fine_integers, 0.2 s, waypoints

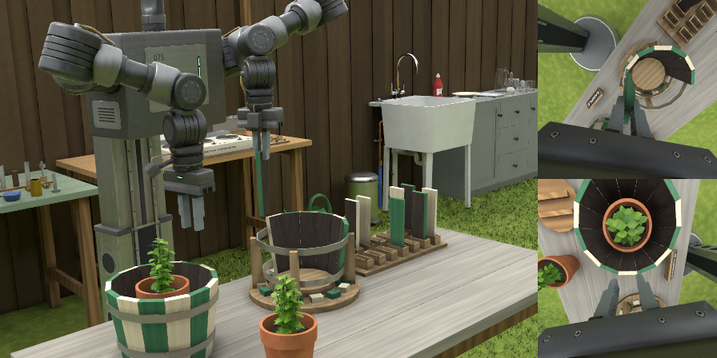R 460 -281 277, 1 1 -100, -100 0 -1, 30. L 372 53 362, 0 0 -100, 96 28 0, 11. Base. Camera 1523 -1237 684, -64 73 -22, 76 65 -4
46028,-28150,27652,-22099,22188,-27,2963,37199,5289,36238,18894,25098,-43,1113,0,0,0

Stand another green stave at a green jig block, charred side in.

45933,-28144,27654,-22101,22192,-30,2963,37199,5289,34738,19034,24989,-32,13,57,0,-1
